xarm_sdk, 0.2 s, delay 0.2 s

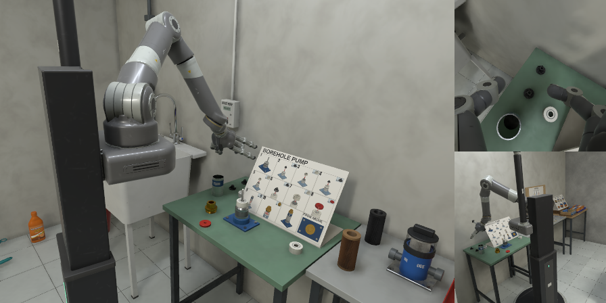R 627 338 207, 56 40 -72, 64 -76 8, 64, tips 0 -52 176, 30 124 157, 0 35 163, -30 124 157. Base. Camera -174 -838 659, 53 79 -30, 84 -55 4
arm.set_servo_cartesian([627.0, 338.1, 207.4, 174.0, -43.6, 44.2])
arm.set_gripper_position(358)
arm.move_thumb(0.0, -52.1, 176.0)
arm.move_index(30.3, 124.2, 156.9)
arm.move_middle(0.0, 35.3, 163.1)
arm.move_ring(-30.3, 124.4, 156.7)
base.move(0.0, 0.0, 0.0)

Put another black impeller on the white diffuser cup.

arm.set_servo_cartesian([699.4, 349.5, 119.3, 172.6, -44.7, 43.2])
arm.set_gripper_position(245)
arm.move_thumb(0.0, -34.8, 161.8)
arm.move_index(30.3, 124.5, 156.7)
arm.move_middle(0.0, 31.1, 159.4)
arm.move_ring(-30.3, 124.5, 156.7)
